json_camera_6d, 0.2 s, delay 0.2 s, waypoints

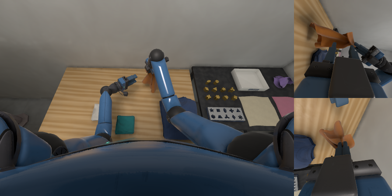R 20 -196 807, -13 8 99, -50 -87 1, 5. L -91 -141 834, 77 -45 45, 21 -49 -85, 43. Base. Head 0 63. Camera 1742, 0 -45 -89
{"right": {"position": [0.020, -0.196, 0.807], "rotation": [-0.857, 0.491, -0.155, -0.498, -0.867, 0.007], "gripper": 0.005}, "left": {"position": [-0.091, -0.141, 0.834], "rotation": [-0.600, -0.749, 0.283, 0.207, -0.487, -0.849], "gripper": 0.043}, "base": [0.000, 0.000, 0.000], "head": [0.001, 1.098]}

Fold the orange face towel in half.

{"right": {"position": [0.020, -0.196, 0.807], "rotation": [-0.862, 0.483, -0.152, -0.491, -0.871, 0.012], "gripper": 0.000}, "left": {"position": [-0.068, -0.164, 0.838], "rotation": [-0.625, -0.599, 0.501, 0.033, -0.662, -0.749], "gripper": 0.040}, "base": [0.000, 0.000, 0.000], "head": [0.005, 1.099]}
